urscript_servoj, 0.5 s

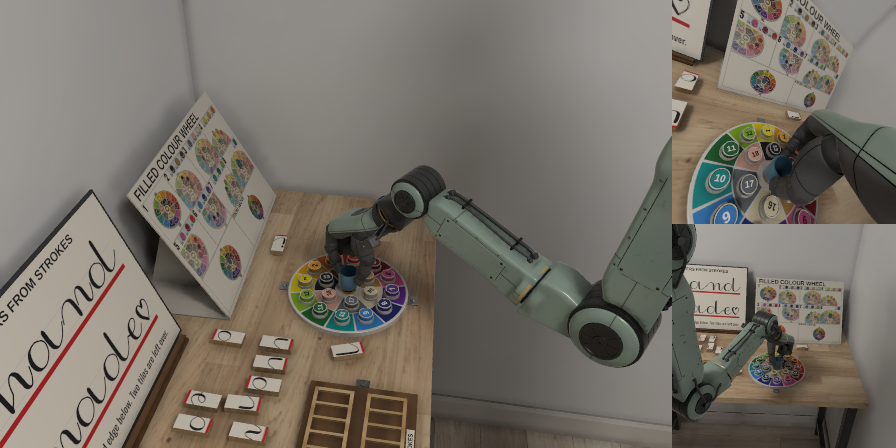R joints -4 -1 109 -2 -71 3, 567 44 58, 0 0 -100, 100 1 0, 18, tips 19 30 149, 20 81 150, 8 54 76, -14 51 68. Torso joints 713. Base. Camera -24 707 815, 56 -59 -59, -72 -70 2
servoj([-0.0619, -0.0212, 1.9006, -0.0287, -1.2335, 0.0515])
rq_move(216)
set_thumb([0.019, 0.030, 0.149])
set_index([0.020, 0.081, 0.150])
set_middle([0.008, 0.054, 0.076])
set_ring([-0.014, 0.051, 0.068])
set_torso([0.713])
set_base([0.000, 0.000, 0.0000])

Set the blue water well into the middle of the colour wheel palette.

servoj([-0.2545, 0.0309, 1.8341, -0.4764, -1.4232, 0.8194])
rq_move(250)
set_thumb([0.021, 0.047, 0.145])
set_index([0.022, 0.065, 0.146])
set_base([0.000, 0.000, -0.0001])
